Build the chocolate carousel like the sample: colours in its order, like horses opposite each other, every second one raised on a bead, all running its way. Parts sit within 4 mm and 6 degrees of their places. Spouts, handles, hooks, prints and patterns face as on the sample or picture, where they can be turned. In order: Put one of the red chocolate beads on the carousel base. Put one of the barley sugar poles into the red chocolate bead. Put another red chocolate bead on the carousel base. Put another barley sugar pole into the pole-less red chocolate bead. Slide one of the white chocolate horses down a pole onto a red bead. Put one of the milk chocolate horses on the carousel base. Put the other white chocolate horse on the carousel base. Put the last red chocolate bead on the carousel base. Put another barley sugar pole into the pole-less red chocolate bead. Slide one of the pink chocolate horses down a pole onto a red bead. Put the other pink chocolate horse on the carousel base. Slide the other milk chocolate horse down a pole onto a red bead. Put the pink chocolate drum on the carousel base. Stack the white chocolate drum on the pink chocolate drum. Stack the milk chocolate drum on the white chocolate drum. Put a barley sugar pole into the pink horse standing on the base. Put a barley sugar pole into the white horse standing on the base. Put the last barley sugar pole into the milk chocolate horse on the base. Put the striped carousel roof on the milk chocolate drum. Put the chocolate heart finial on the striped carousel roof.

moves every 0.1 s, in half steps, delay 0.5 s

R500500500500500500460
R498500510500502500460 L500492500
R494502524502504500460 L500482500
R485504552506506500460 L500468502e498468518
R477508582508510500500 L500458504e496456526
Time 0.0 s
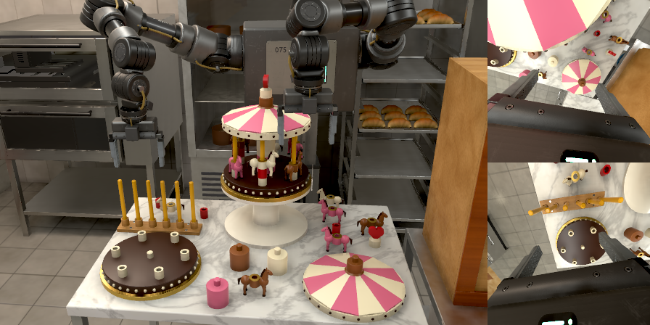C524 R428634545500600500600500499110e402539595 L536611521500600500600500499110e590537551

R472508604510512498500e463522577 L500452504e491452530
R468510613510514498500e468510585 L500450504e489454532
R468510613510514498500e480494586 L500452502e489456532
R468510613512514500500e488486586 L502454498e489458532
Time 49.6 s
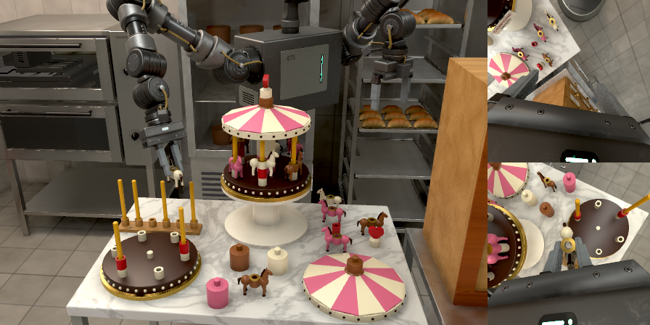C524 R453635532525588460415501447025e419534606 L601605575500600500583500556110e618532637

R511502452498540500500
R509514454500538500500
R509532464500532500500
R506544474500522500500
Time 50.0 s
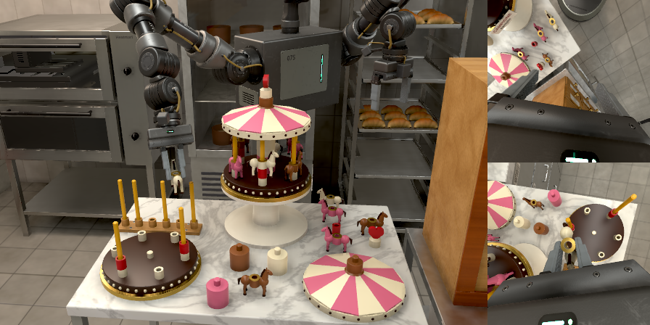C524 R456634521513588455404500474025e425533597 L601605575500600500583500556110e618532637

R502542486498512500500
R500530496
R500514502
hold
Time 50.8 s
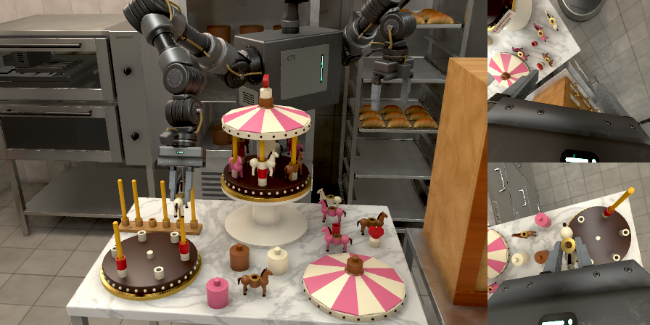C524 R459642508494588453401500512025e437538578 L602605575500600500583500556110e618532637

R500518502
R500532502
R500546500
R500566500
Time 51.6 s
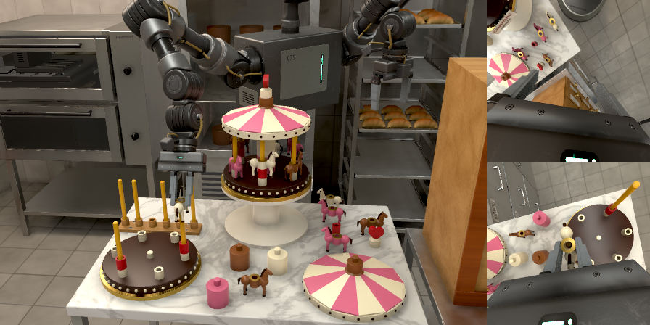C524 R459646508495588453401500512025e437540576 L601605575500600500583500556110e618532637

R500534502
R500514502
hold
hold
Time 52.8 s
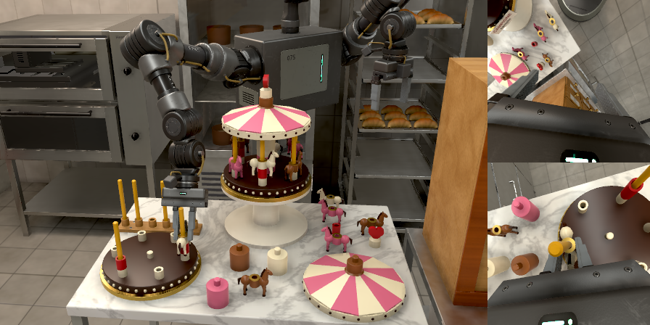C524 R459670508495588453401500512025e435558566 L602605575500600500583500556110e618532637

hold
R500484500
R500464500
R502432500
R500408502
R496388502502502500500
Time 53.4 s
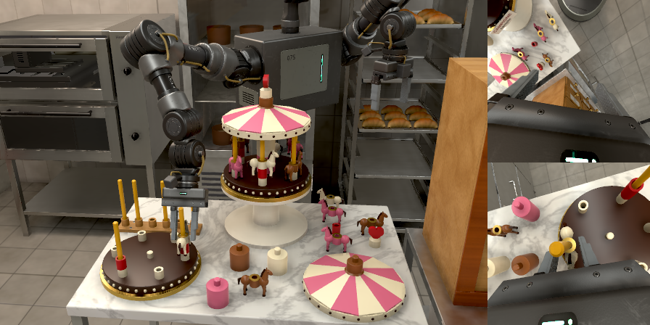C524 R459670508495588453401500512038e436558566 L601605575500600500583500556110e618532637

R488390506502506500500e515418548
R470402509504516500500e515428546
R452422515506528500500
R438450517508536498500
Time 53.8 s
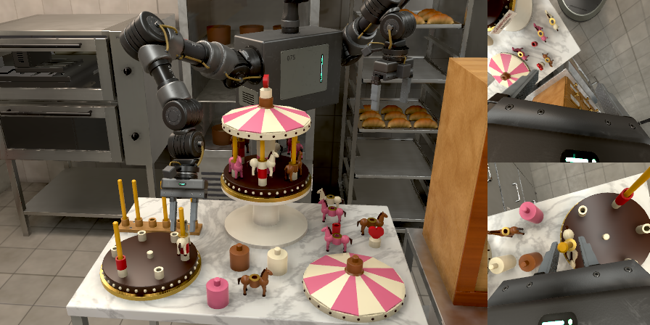C524 R459661508495588453401500512038e435553569 L601605575500600500583500556110e618532637

R432478517508538498500
R432496519508540498500
R432500519508540498500
R436502521506538496500
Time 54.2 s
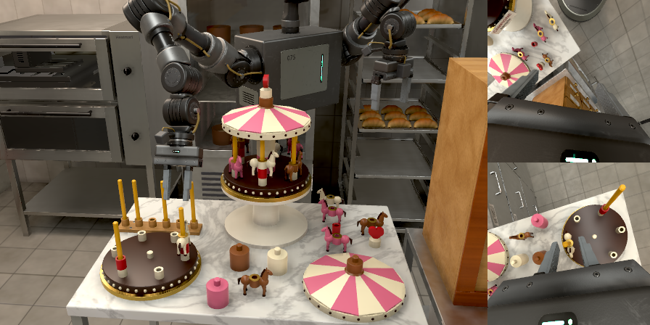C524 R455640509492589455402500519038e437537579 L602605575500600500583500556110e618532637

R434500521506540496500
R436500521506540496500
R436502521506538496500
R436502521506538494500
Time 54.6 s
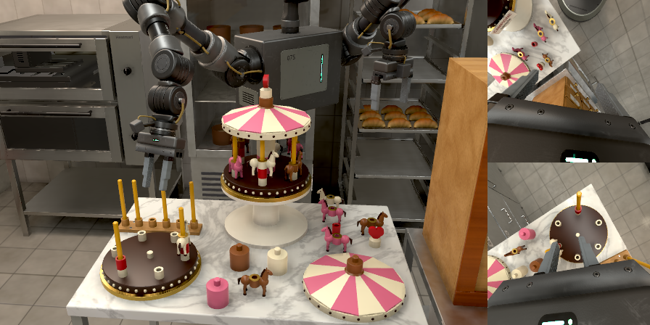C524 R441635513482591464411500545038e436533583 L601605575500600500583500556110e618532637

R436502521506538494500
R436500521506540494500
R438500521504538494500
R438500521504538494500
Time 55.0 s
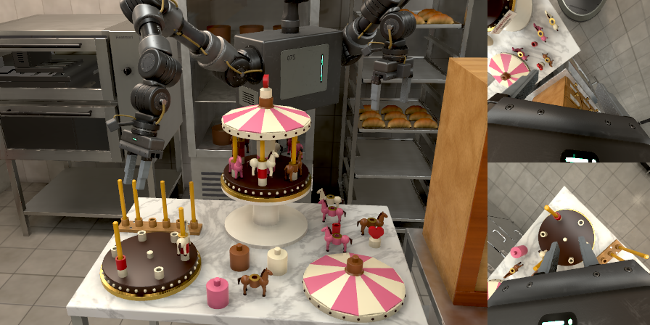C524 R428635516476593474426500567038e434534584 L602605575500600500583500556110e618532637

R442500519502536494500
R450500515502530494500
R462500511502524496500
R474500510502518498500
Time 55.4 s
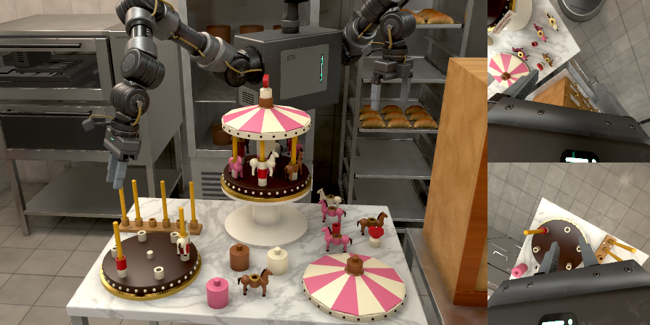C524 R415636520474595484447500585038e431536585 L601605575500600500583500556110e618532637

R484500506500512498500
hold
R498498502
hold
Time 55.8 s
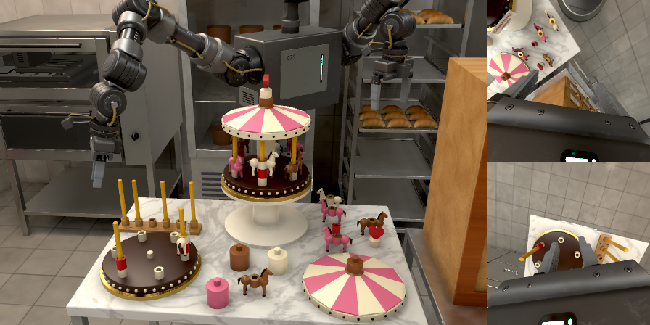C524 R403636523476597492468500595038e428540585 L601605575500600500583500556110e618532637

hold
hold
B499500502
B497500510
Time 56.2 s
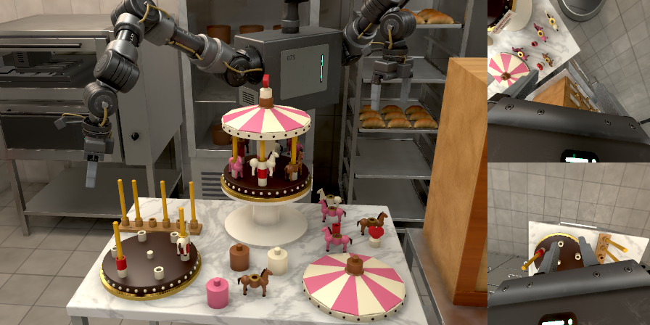C524 R400636524477597494475500597038e427541585 L602605575500600500583500556110e618532637

B494500521
R504498500 B492500531
L506498504 B489500538
B487500547
R502498502 B485499556
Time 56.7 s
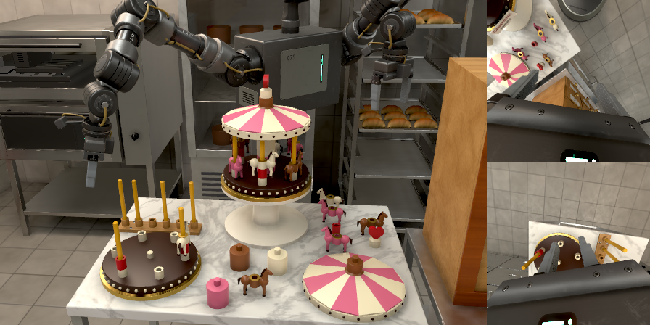C524 R401636524477597494475500597038e427541585 L602605575500600500583500556110e618532638

L500500504 B483499563
R502498500 B482499567
R502498500 B481499571
B481499574
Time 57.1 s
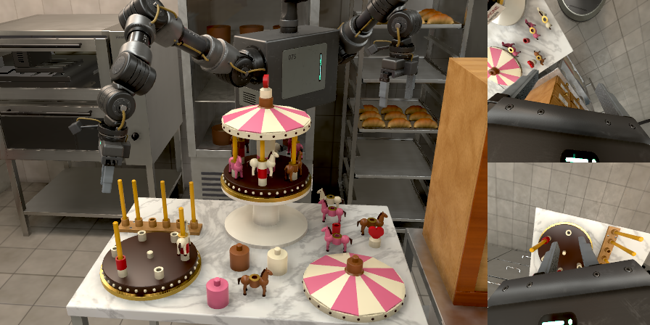C524 R415636514478597492466500594038e436541578 L610605585500600500577500563110e620532648

B480499576
R500500502 B481499574
B481499573
B482499569
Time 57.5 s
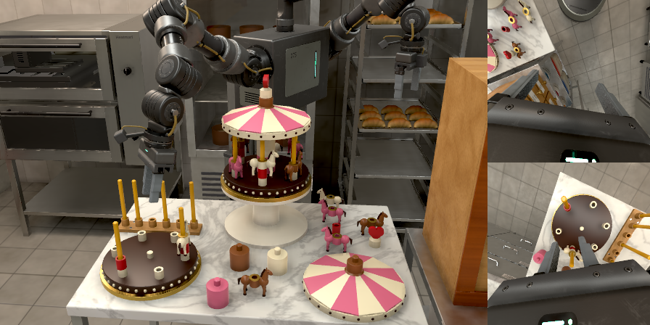C524 R447636500480597488448500585038e455541566 L624605608500600500563500577110e622532672

B484499565
B486499559
B487499552
R498500500 B489499543
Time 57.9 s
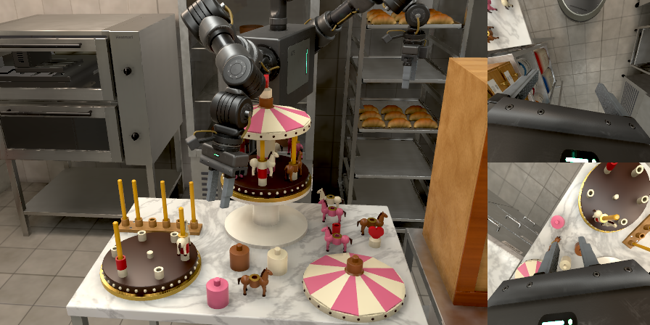C524 R488636492483597483430500571038e480541558 L635605639500600500544500590110e618532700

B492499534
R496500498 L498498498 B495499524
B497500514
R498502498 L500500496
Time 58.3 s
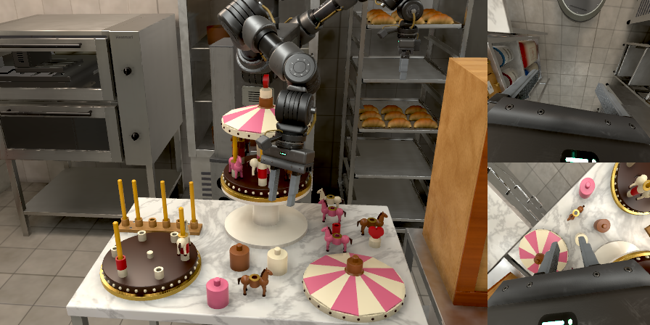C524 R523636493487597480417500555038e502541555 L638605666500600500525500597110e609532723

hold
R498500500 L500500498
hold
hold
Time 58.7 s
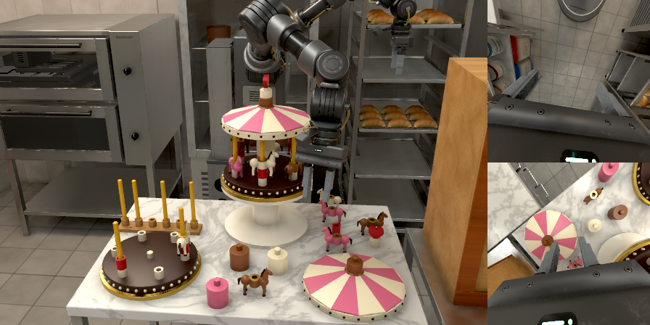C524 R540636496489597479411500546038e513541556 L637605680500600500515500599110e602532734

hold
hold
hold
hold
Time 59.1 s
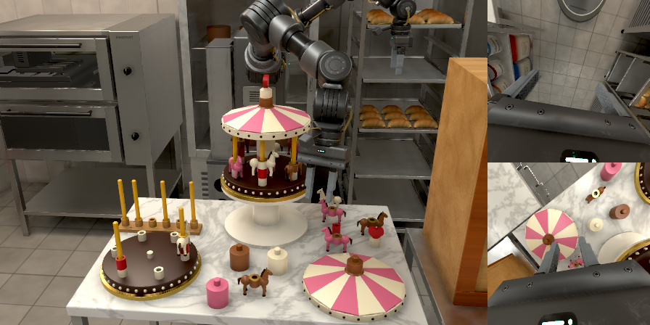C524 R541636496489597479411500546038e514541556 L637605680500600500514500599110e602532734

R506502506500494500506
R512504512502486500500
R522508522502476498500
R529510531504468498500
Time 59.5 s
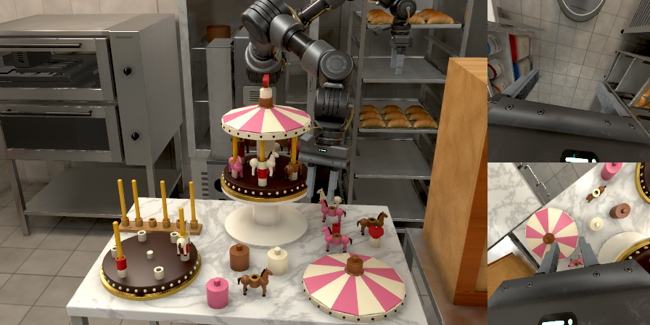C524 R542636496489597479411500546038e514541556 L637605680500600500514500599110e602532734

R535514537504462498500
R537514537506460498500
R537514537506460498500
R537514537506460500500
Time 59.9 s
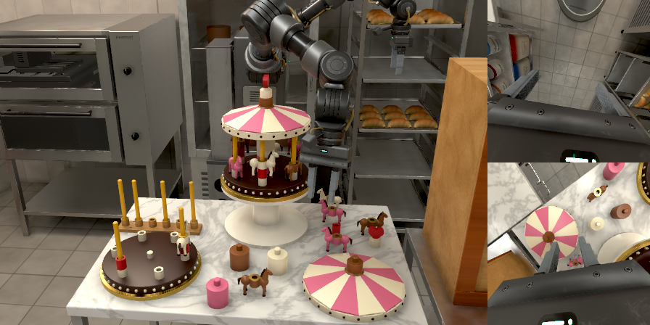C524 R543636497490597479409500542042e514541556 L637605680500600500514500599110e602532734

R537514539504460500500
R537514539504458500500
R537514539506458500500
R535514537506460500500
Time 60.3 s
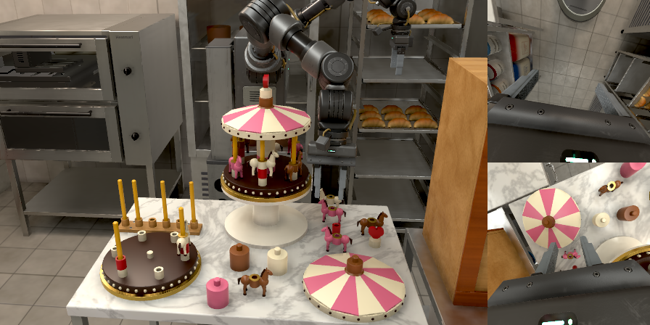C524 R549639504496598480402500518044e513540557 L637605680500600500514500599110e602532734

R535514539506460500500
R537516539504458500500
R537516539504458502500
R535514539504460502500
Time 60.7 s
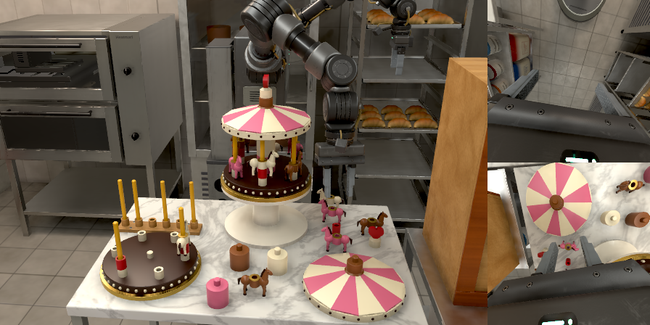C524 R557642512501599483401500489044e514540557 L637605680500600500514500599110e602532734

R533514539506460502500
R535514539506460502500
R535514539504460502500
R535514537504460504500e540496505
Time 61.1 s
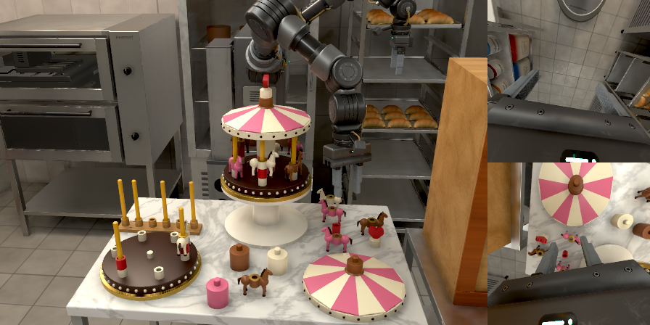C524 R564645519505599488408500461044e517540557 L637605680500600500514500599110e602532734

R535514537504460504500e544496507
R535514539504460504500
R533514539504460504500
R533514539502458504500
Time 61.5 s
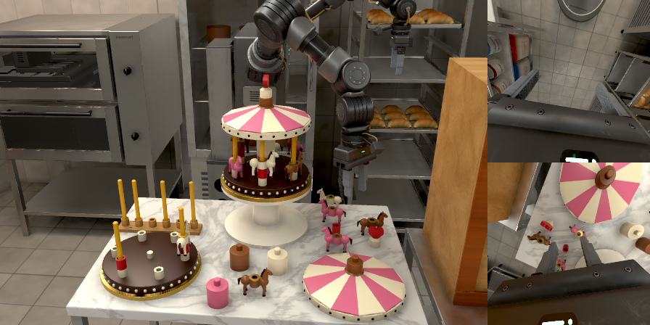C524 R571648527506600493423500436044e523540557 L637605680500600500514500599110e602532734

R533516537502458504500
R533520537502460504500
R531536537502462504500
R531552535502464504500
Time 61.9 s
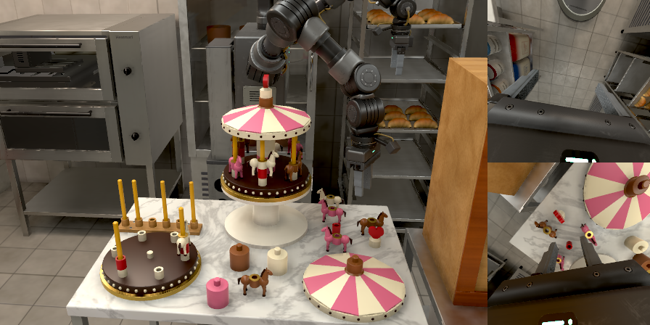C524 R578651535505600496444500417044e531540559 L637605680500600500514500599110e602532734

R522562524502474502500
R514564512502484500500
R504552504
R500534500
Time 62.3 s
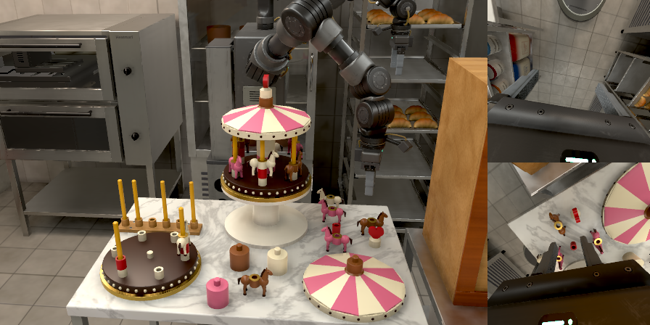C524 R585655543502600499470499405044e541540560 L637605680500600500514500599110e602532734

hold
hold
R500498502
hold
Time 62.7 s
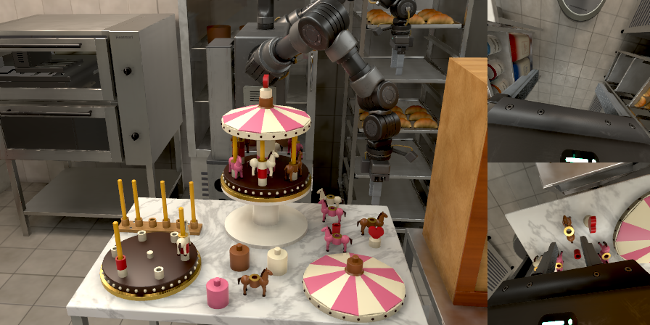C524 R589667548500600500489500401044e551547560 L637605680500600500514500599110e602532734

hold
hold
R498514500498500500500
R498530500
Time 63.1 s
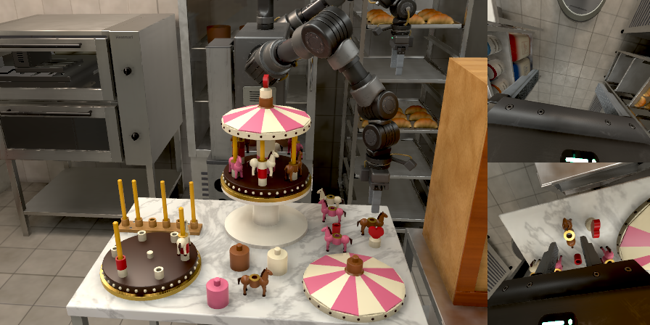C524 R589671548500600500490500401044e552551559 L637605680500600500514500599110e602532734

R498552500
R500562498
R498554498
R500534500500500500500
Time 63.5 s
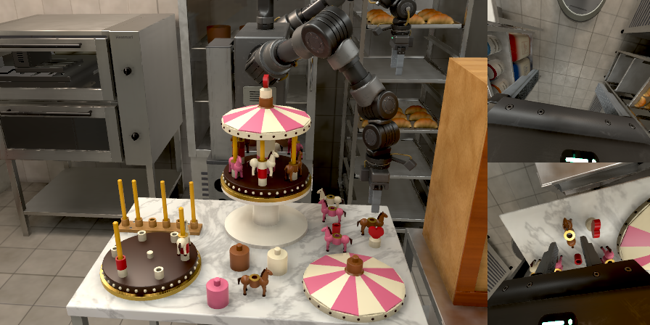C524 R589671548500600500490500401044e552551559 L637605680500600500514500599110e602532734

R500516502
hold
hold
R500498500500500500479
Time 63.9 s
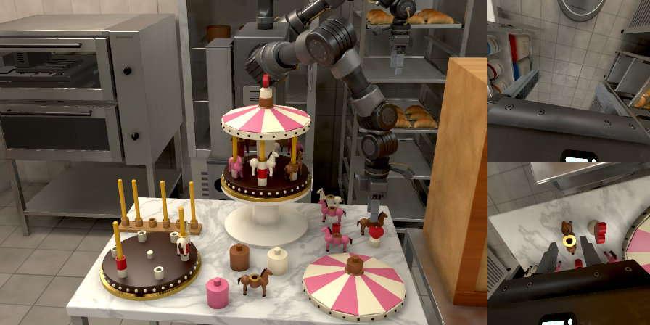C524 R589680548500600500490500401044e555557558 L637605681500600500514500599110e602532734

hold
hold
hold
hold
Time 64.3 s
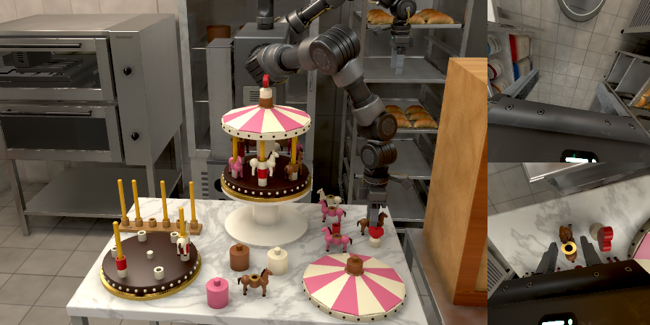C524 R589685548500600500490500401044e557561557 L637605680500600500514500599110e602532734

hold
R500488502
R500474500
R500456500
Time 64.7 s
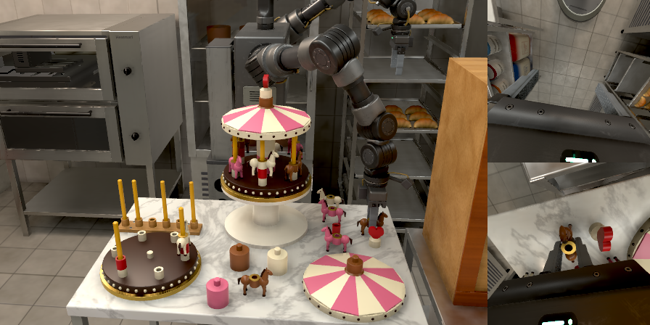C524 R589685548500600500490500401025e557561557 L637605680500600500514500599110e602532734

R496442500500502500500
R490422496500504500500
R482406490500508500500e456432515
R466404479500516500500e442432515
R449412467500524500500
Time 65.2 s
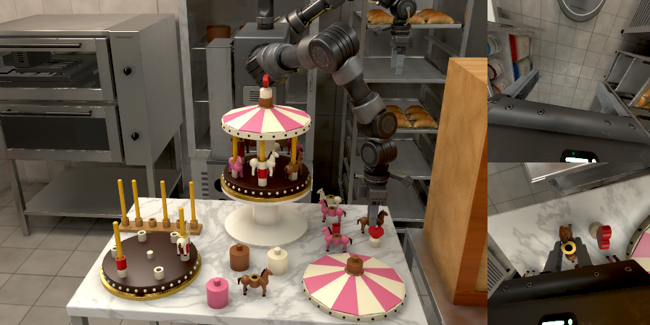C524 R589683548500600500490500401025e556559557 L637605680500600500514500599110e602532734

R431430457500532502500
R419448449500538502500
R415462446502540500500
R415468444500540500500
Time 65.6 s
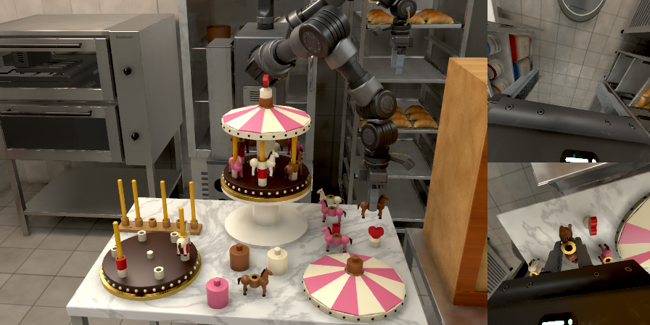C524 R587668546500600500487500401025e549548559 L637605680500600500514500599110e602532734

R415470444500540502500
R415472446500540502500
R415470446500540500500
R415470446500540500500
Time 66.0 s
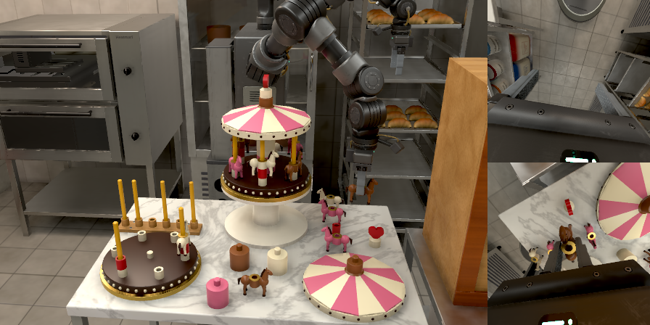C524 R575653538500600499467499406025e533539560 L637605680500600500514500599110e602532734

R415472448500540502500
R419474453500540502500
R423476459498540502500
R427478463498540502500
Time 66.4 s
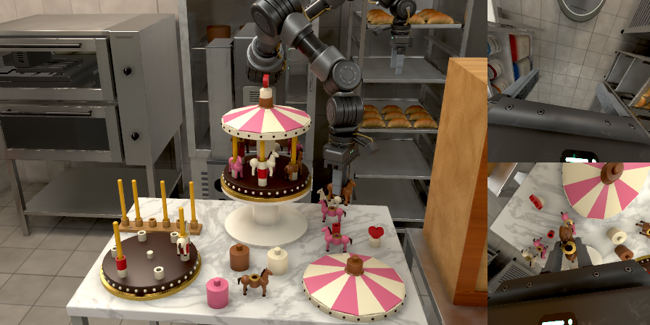C524 R558647526500600500442500419025e519537559 L637605680500600500514500599110e602532734

R431482471500540500500
R432486475500540500500
R436490481500540500500
R440492485500540502500
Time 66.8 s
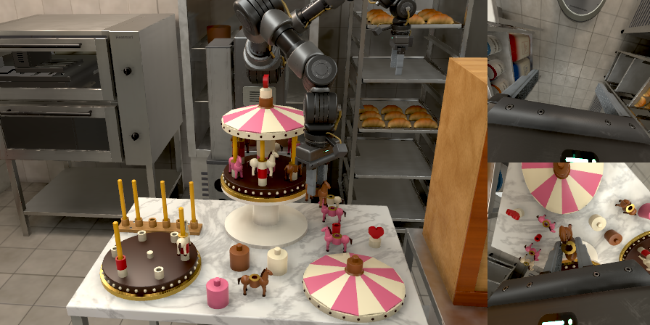C524 R541641515500600501421501439025e508536560 L637605680500600500514500599110e602532734

R444494491500540502500
R448496495498540502500
R452498499498540500500
R452500503500540500500
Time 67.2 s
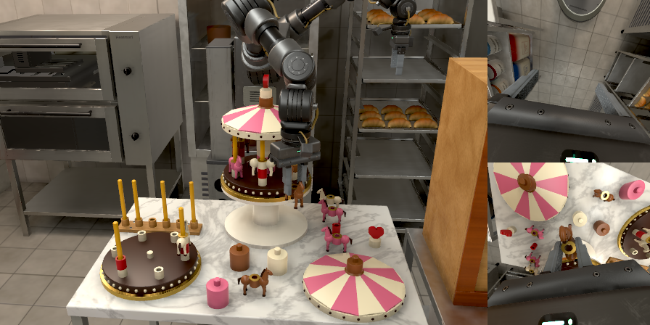C524 R527638508500600500407500463025e501537561 L637605680500600500514500599110e602532734

R456504507500538500500
R460506509500536500500
R468504511500532500500
R474504512500526502500
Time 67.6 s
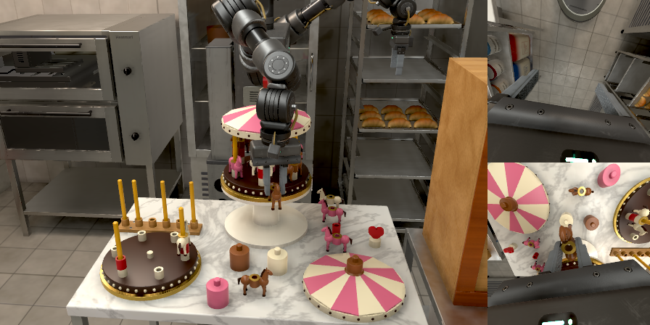C524 R515637506500600500400500491025e495538562 L637605680500600500514500599110e602532734

R484504508500516502500
R490502506500510500500
hold
R500500502500502500500
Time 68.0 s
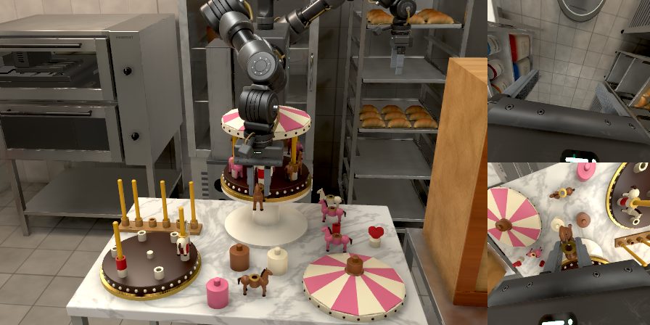C524 R506637506500600500402500518025e488539563 L637605680500600500514500599110e602532734

R500500500
hold
hold
R496500504500506500500
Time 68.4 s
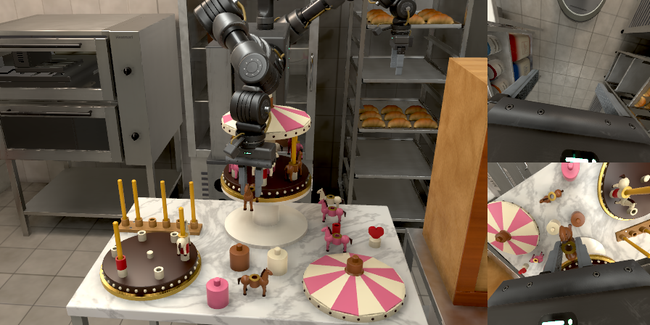C524 R502638508500600500405500532025e484540564 L637605680500600500514500599110e602532734

R488500506500512500500
R476504510500524500500
R466506513500532500500
R462508517500538500500
R462508519500540500500
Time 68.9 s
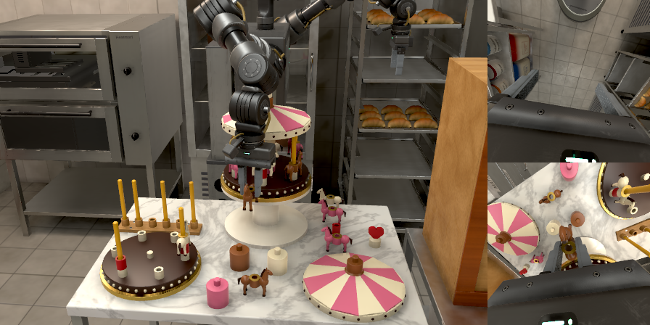C524 R502638508500600500405500533025e484540564 L637605680500600500514500599110e602532734

R462508519500542500500
R460508517500542500500
R460510517500542500500
R462510517500540500500
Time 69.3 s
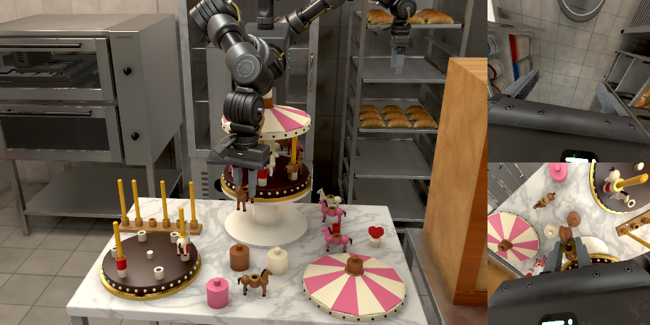C524 R498639510500600500411500546025e480540565 L637605680500600500514500599110e602532734

R462510519500540500500
R460508519500540500500
R460508519500540500500
R462508517500540502500
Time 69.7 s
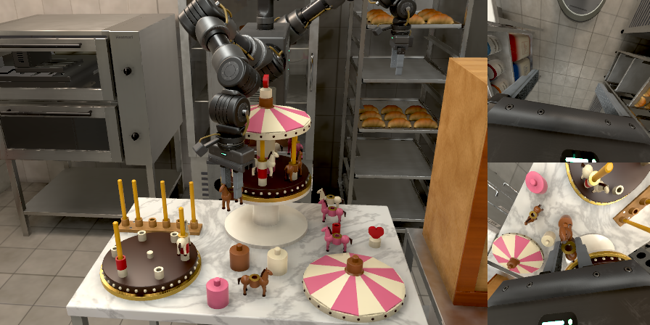C524 R490641513500600500428500570025e473542568 L637605680500600500514500599110e602532734

R462510517500540502500
R462508517500542500500
R462508517500542500500
R462508517500540500500
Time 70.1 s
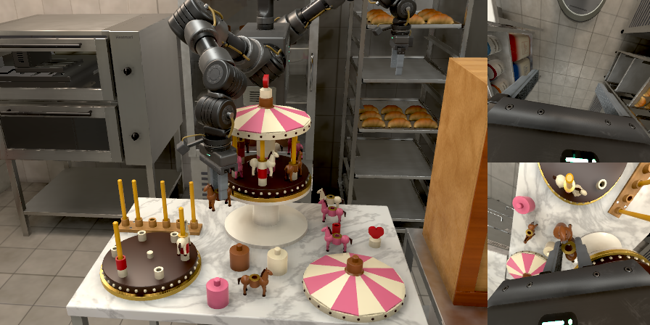C524 R482643516500600500451500587025e466544571 L637605680500600500514500599110e602532734

R460510519500540500500
R460508519500540500500
R462510519500540500500
R462508517500540500500
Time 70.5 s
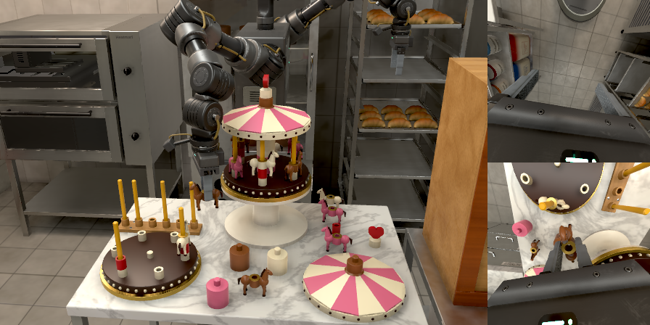C524 R474645520500600500478500598025e460546575 L637605680500600500514500599110e602532734

R462510517500540500500
R460514517500542500500
R462526517500540500500
R464540517500538500500
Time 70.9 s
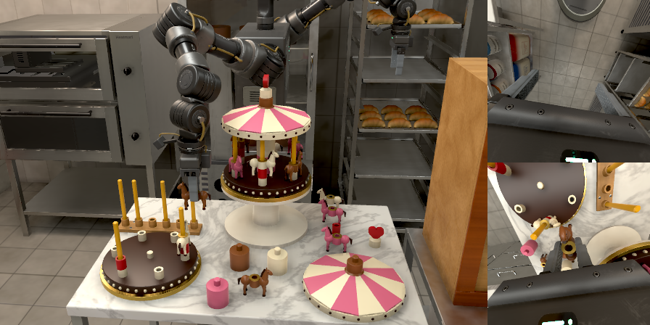C524 R465647523500600500507500600025e454549578 L637605680500600500514500599110e602532734

R468556513500532502500
R476562510500524502500
R486558506500516500500
R494550504500508500500
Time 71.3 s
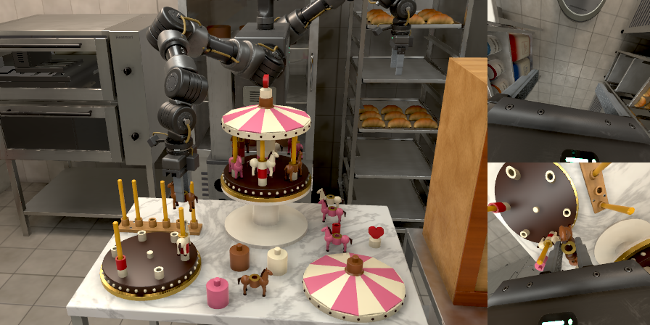C524 R457650526500600500535500593025e449552582 L637605680500600500514500599110e602532734

R498536504
R500522502
R500510500
hold
